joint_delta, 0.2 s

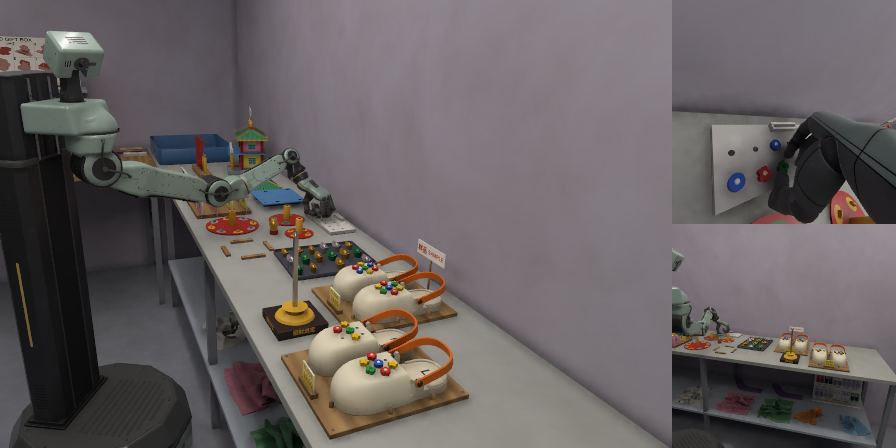R joints -49 64 45 -33 -91 58, 677 526 16, 0 0 -100, 97 -26 0, 13, tips 22 34 128, 23 79 130, 8 53 89, -13 48 79. Torso joints 393. Base. Camera 903 -1414 667, -7 94 -33, 99 9 4

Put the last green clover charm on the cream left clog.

R500499502500499499498t500502500i500500500m499500500r500500500 B500500500
